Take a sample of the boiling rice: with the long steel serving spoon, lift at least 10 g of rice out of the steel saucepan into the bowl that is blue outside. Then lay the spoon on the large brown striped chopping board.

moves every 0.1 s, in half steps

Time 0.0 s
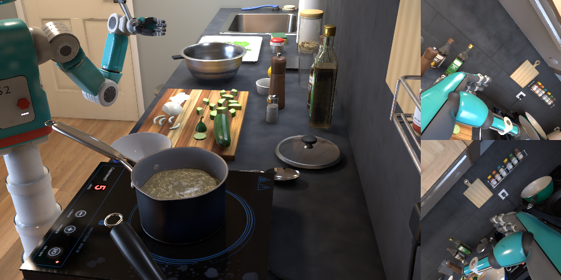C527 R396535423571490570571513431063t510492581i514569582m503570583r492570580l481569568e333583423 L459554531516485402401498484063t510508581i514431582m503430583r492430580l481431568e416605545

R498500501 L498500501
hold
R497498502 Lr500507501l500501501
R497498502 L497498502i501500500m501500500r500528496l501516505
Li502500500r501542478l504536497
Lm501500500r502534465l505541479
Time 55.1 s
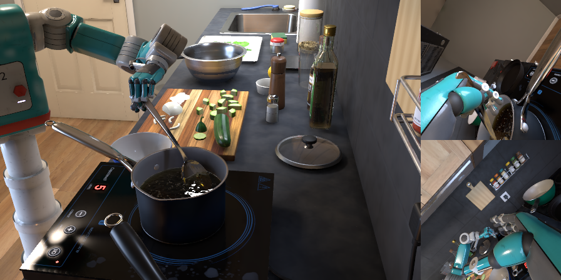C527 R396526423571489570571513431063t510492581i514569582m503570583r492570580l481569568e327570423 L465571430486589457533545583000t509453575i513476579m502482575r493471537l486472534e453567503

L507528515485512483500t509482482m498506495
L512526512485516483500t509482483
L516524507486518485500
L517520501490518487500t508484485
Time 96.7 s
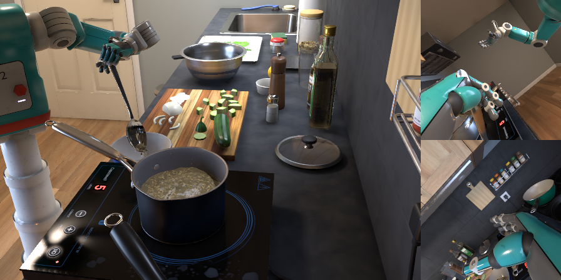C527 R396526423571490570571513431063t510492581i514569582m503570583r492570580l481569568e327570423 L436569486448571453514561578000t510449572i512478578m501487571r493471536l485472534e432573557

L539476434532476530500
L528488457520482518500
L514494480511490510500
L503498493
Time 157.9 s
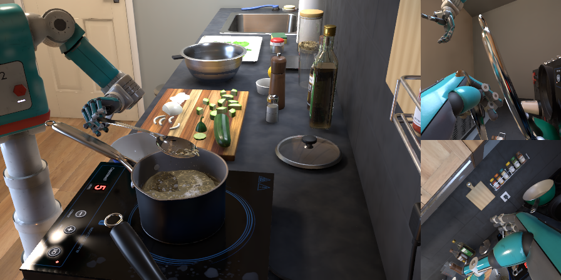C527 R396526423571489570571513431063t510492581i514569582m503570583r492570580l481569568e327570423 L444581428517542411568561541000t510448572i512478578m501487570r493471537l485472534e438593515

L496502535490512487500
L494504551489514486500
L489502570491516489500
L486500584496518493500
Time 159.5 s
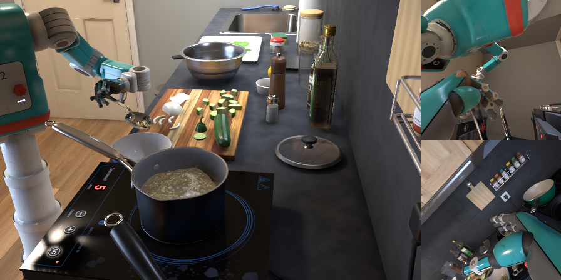C527 R396526423571490570571513431063t510492581i514569582m503570583r492570580l481569568e327570423 L426597500485541410578561515000t510448572i512477578m501487570r493471537l485472534e404585560

L483480545528502527500e480476517
L492450517541500536500e494488509
L502432492548496544500e515496502
L512424474550492547500e539500499
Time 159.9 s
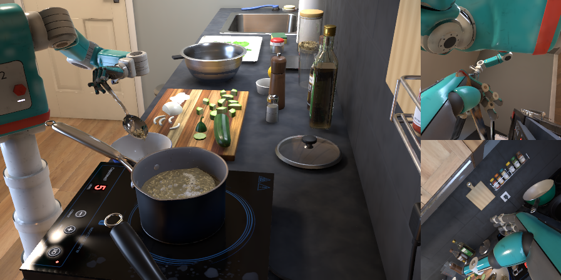C527 R396526423571489570571513431063t510492581i514569582m503570583r492570580l481569568e328570423 L424588505472559424561572534000t510448572i512477578m501487570r493471537l485472534e403582562

L521426457548490548500e565502491
L529430445546486549500e584498484
L538438435545484547500e599476486
L543444429544480546500e607448486
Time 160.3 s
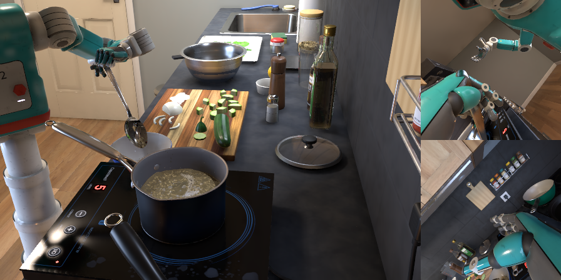C527 R396526423571489570571513431063t510492581i514569582m503570583r492570580l481569568e327570423 L430574494455570445531570564000t510448572i512478578m501487570r493471537l485472534e420579560

L547454424542476542500e602432480
L546464422538474540500e591430468
L539476434531476532500e569436467
L531484451522480521500
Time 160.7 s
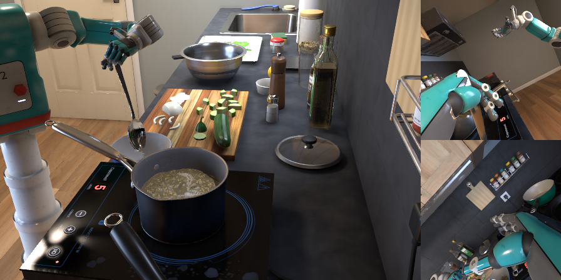C527 R396526423571490570571513431063t510492581i514569582m503570583r492570580l481569568e327570423 L440566479443570457500553585000t510448572i512478578m501487570r493471537l485472534e439565555

L517492473513488511500
L505498492
hold
hold
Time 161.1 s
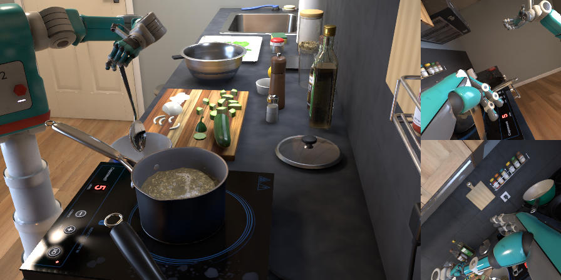C527 R396526423571490570571513431063t510492581i514569582m503570583r492570580l481569568e327570423 L442565475441569458493547588000t510448572i512478578m501487570r493471537l485472534e442562552

hold
L497498499500500500500
hold
hold
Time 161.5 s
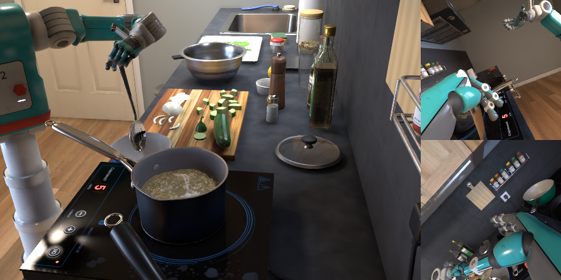C527 R396526423571490570571513431063t510492581i514569582m503570583r492570580l481569568e327570423 L442565475441569458493547588000t510448572i512478577m501487570r493471537l485472534e443562552

hold
hold
hold
hold
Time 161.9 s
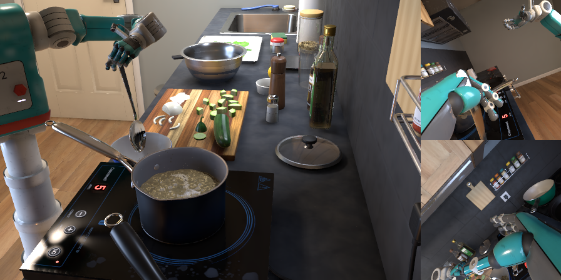C527 R396526423571490570571513431063t510492581i514569582m503570583r492570580l481569568e327570423 L442565475441569458493547588000t510448572i512478577m501487570r493471537l485472534e443562552

L494498501i495509493
hold
L497500502
Li494510492
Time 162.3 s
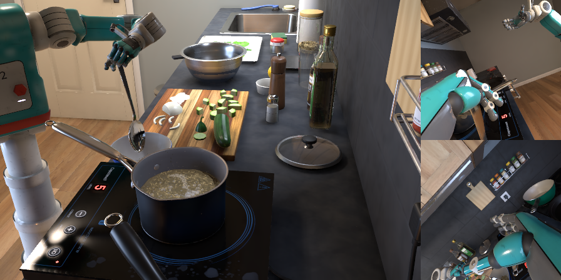C527 R396526423571490570571513431063t510492581i514569582m503570583r492570580l481569568e327570423 L442565475441569458493547588000t510448572i512477578m501487570r493471537l485472534e442562552

L496498505499500498500
L490496518492504491500
L480496536481510481500
L468500562467518466500
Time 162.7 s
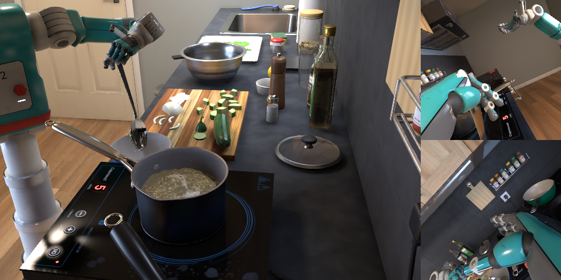C527 R396526423571490570571513431063t510492581i514569582m503570583r492570580l481569568e327570423 L440565478445570455499553585000t510448572i512477578m501487570r493471537l485472534e439565555

L461508582457524453500
L470524586459524445500e424566518
L486542581469520442500e431552509
L505560574481512439500e439538504
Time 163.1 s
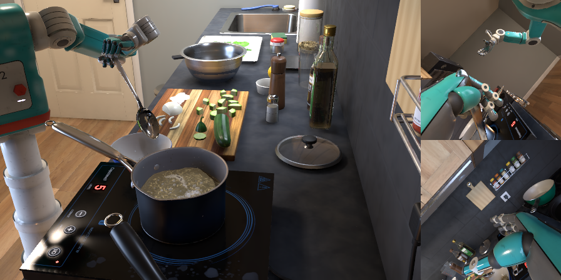C527 R396526423571490570571513431063t510492581i514569582m503570583r492570580l481569568e327570423 L435570495464573442535568564000t510448572i512477578m501487570r493471537l485472534e423580559

L520574567490508438500e451528500
L530582561494504440500e460524496
L534584556496502444500
L528582542499502449500
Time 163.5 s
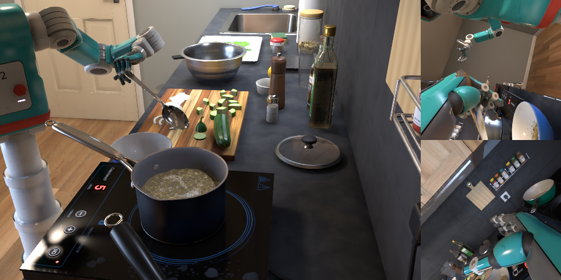C527 R396526423571490570571513431063t510492581i514569582m503570583r492570580l481569568e327570423 L442588508496578438564550559000t510448572i512478578m501487570r493471537l485472534e413586558

L517578527503502456500e471512494
L507576515506500464500e471504502
L499572505506498471500e468508498
L497570499507496473500
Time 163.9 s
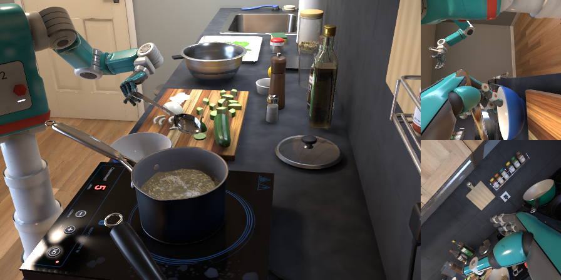C527 R396526423571490570571513431063t510492581i514569582m503570583r492570580l481569568e327570423 L445605512518578441574529560000t510448572i512478578m501487570r493471537l485472534e406588557

L497568499507496473500
L498560501505498478500
L499548503502500485500
L501534502501500490500
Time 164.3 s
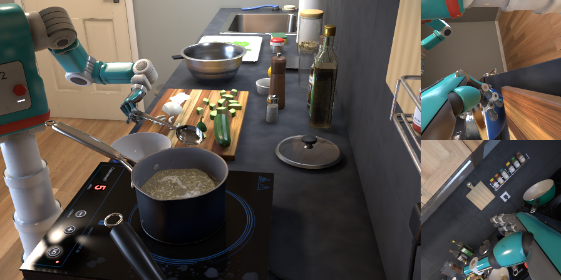C527 R396526423571490570571513431063t510492581i514569582m503570583r492570580l481569568e327570423 L445618512531577444577515562000t510448572i512478578m501487570r493471537l485472534e401592554

L498522501
L498510501
L498504501
hold
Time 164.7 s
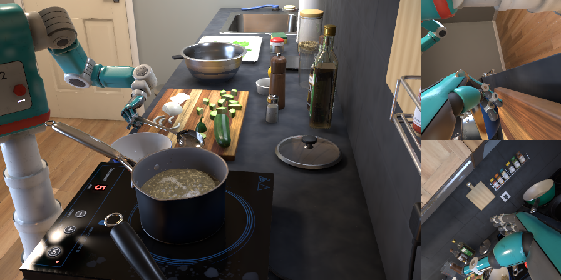C527 R396526423571490570571513431063t510492581i514569582m503570583r492570580l481569568e327570423 L445622512532576444577513562000t510448572i512478577m501487570r493471537l485472534e401593553

hold
hold
Li495509493
hold
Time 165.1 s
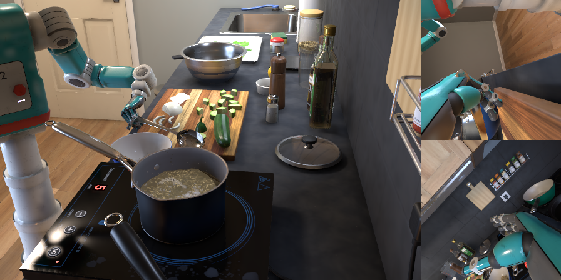C527 R396526423571490570571513431063t510492581i514569582m503570583r492570580l481569568e327570423 L445622512532576444577513562000t510448572i512478578m501487570r493471537l485472534e401593553

L501498502
Li494510492
hold
hold
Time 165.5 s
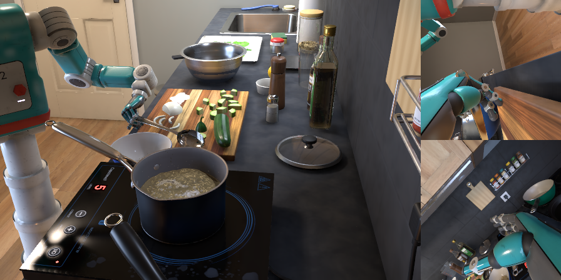C527 R396526423571490570571513431063t510492581i514569582m503570583r492570580l481569568e327570423 L446622512532576444577513562000t510448572i512477578m501487570r493471537l485472534e401593553

Lt503494495i497505496
L498500501t499500500i500501500m500499500
Lt500502501i501499501m501498501
Lt499503501i501498501m501495502
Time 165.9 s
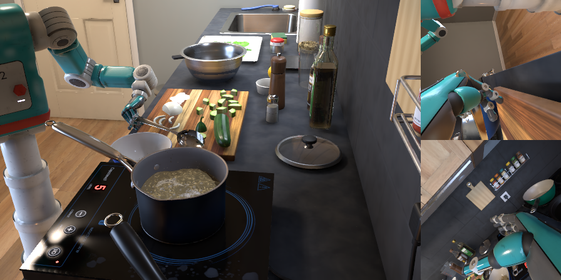C527 R396526423571490570571513431063t510492581i514569582m503570583r492570580l481569568e327570423 L446622512532576444577513562000t509450573i514473581m501488569r493471537l485472534e401593553

Lt499513503i500494500m503486508r500500501l500500501
Lt499527507i500488501m503477512r501502503l501502502
Lt499534509i501488501m501475513r501501504l500501502
Lt499536510i502487503m498483508r501502505l501501504
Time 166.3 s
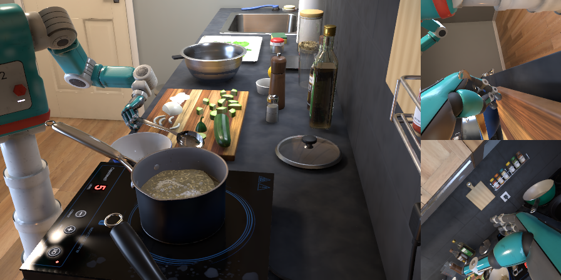C527 R396526423571490570571513431063t510492581i514569582m503570583r492570580l481569568e327570423 L446622512532576444577513562000t511458572i514469579m503473577r493472539l485474536e401593553

Lt500531509i503488503m500485506r500500503
Lt501532509i503486504r500501503
L499500503t500520507m501491503r500500501
L499502503t499502502i500496501m501497501
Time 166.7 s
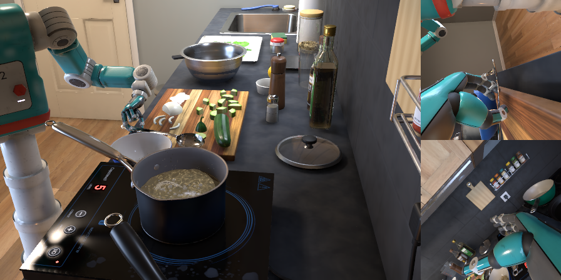C527 R396526423571490570571513431063t510492581i514569582m503570583r492570580l481569568e327570423 L446622512532576444577513562019t511487581i517458582m503459582r494473543l486474539e401593553

Lt498499501i499495500m501494500
hold
Lt500500501i499497500
Lt501500500
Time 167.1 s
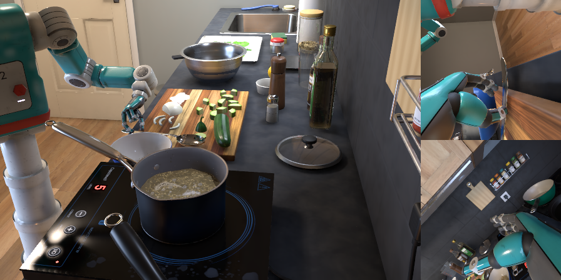C527 R396526423571490570571513431063t510492581i514569582m503570583r492570580l481569568e327570423 L446622512532576444577513562022t509486582i516453582m504454582r494473543l486474539e401593553

Lt501511500i500488500m500488500
hold
Li500491500
hold
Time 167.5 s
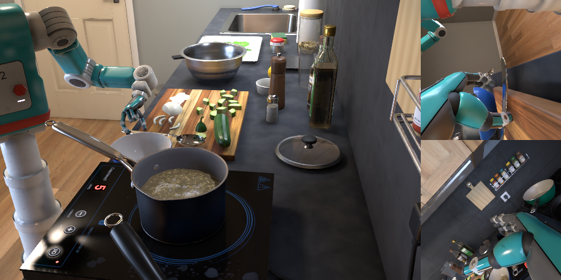C527 R396526423571490570571513431063t510492581i514569582m503570583r492570580l481569568e327570423 L446622512532576444577513562043t510495582i516442583m504443582r494473543l486474539e401593553

hold
hold
hold
hold
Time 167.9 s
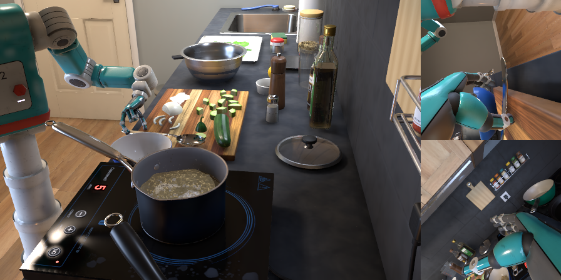C527 R396526423571490570571513431063t510492581i514569582m503570583r492570580l481569568e327570423 L446622512532576444577513562045t510497582i516442583m504442582r494473543l486474539e401593553

hold
hold
hold
hold
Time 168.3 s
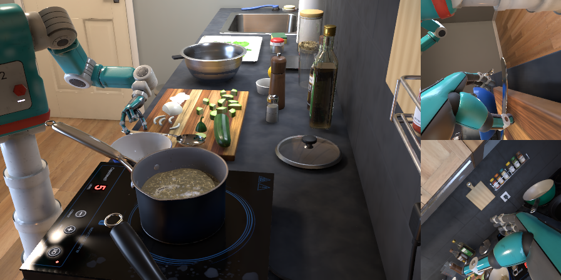C527 R396526423571490570571513431063t510492581i514569582m503570583r492570580l481569568e327570423 L446622512532576444577513562045t510497582i516442583m504442582r494473543l486474539e401593553

hold
hold
L498490501
L499478503t500506500i500494500m500494500
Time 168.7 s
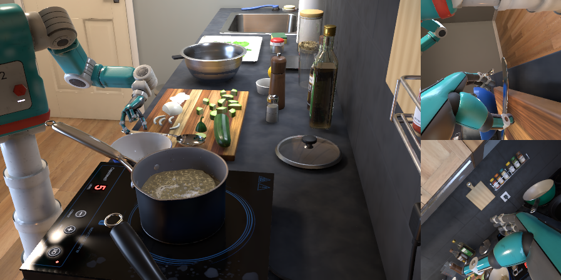C527 R396526423571490570571513431063t510492581i514569582m503570583r492570580l481569568e327570423 L446621512532576444577513562045t510497582i516442583m504442582r494473543l486474539e401592553

L503460505t500511499i500491500m500488500
L506440510
L512422516i500494499m500494500
L517410520
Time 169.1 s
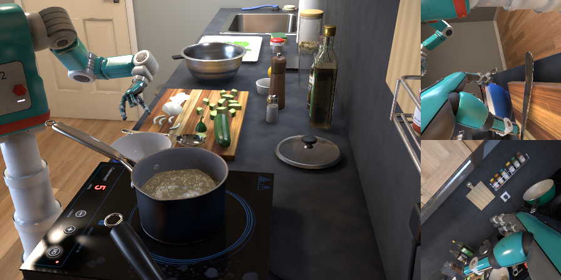C527 R396526423571489570571513431063t510492581i514569582m503570583r492570580l481569568e327570423 L448609514533576444577513562063t510507581i516432583m504430583r494473543l486474539e403589556

L521408522
L521414522
L513436518
L506462510
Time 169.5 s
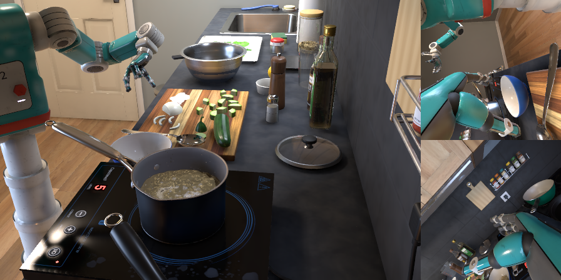C527 R396526423571490570571513431063t510492581i514569582m503570583r492570580l481569568e327570423 L452591518532576444577513562063t510508581i516430582m504430583r494473543l486474539e410583560

L502484503
hold
L498498501
hold
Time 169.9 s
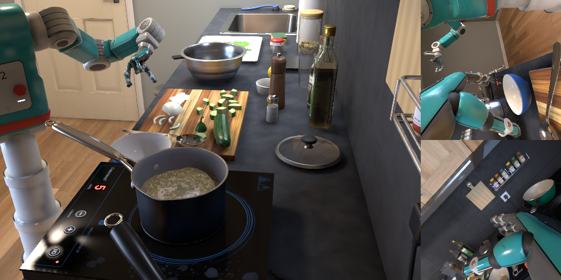C527 R396526423571490570571513431063t510492581i514569582m503570583r492570580l481569568e327570423 L452589518532576444577513562063t510508581i516430582m504430583r494473543l486474539e412583561

hold
hold
hold
hold
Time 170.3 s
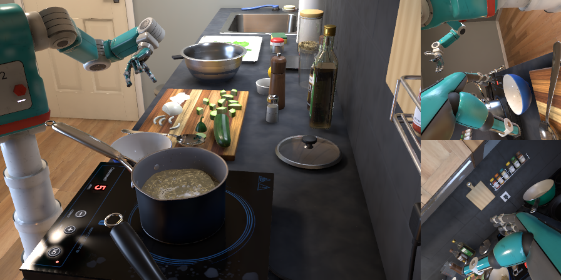C527 R396526423571490570571513431063t510492581i514569582m503570583r492570580l481569568e327570423 L452589518532576444577513562063t510508581i516430582m504430583r494473543l486474539e412583561

hold
hold
hold
hold
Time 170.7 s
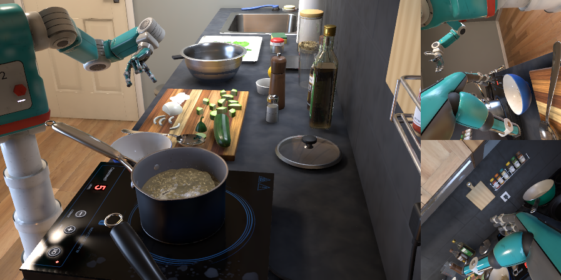C527 R396526423571490570571513431063t510492581i514569582m503570583r492570580l481569568e327570423 L452589518532576444577513562063t510508581i516430582m504430583r494473543l486474539e412583561

hold
hold
hold
hold
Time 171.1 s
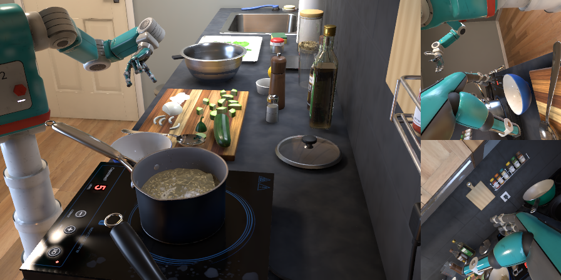C527 R396526423571490570571513431063t510492581i514569582m503570583r492570580l481569568e327570423 L452589518532576444577513562063t510508581i516430582m504430583r494473543l486474539e412583561

done
